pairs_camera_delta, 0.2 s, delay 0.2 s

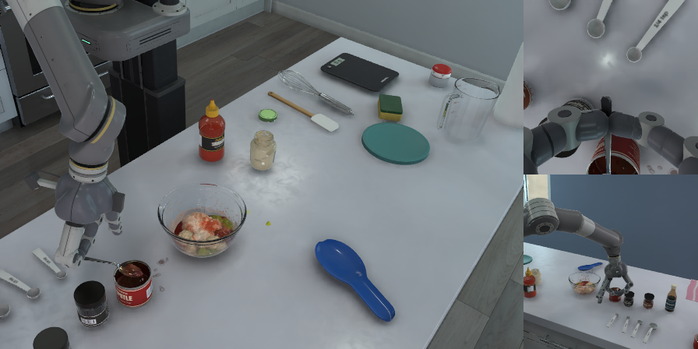R -328 147 961, -23 85 48, 12 -46 88, 0, tips 0 -14 157, 30 100 174, 0 7 160, -30 105 172. Camera 831, 7 -77 -63

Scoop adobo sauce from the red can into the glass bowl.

position x=-6 y=+5 z=+4 rotation rx=-1.7 ry=+12.2 rz=-15.6 grip=+1 thumb thumb_x=+0 thumb_y=+2 thumb_z=-1 index index_x=+0 index_y=-1 index_z=+1 middle middle_x=+0 middle_y=-5 middle_z=-2 ring ring_x=+0 ring_y=+6 ring_z=-4
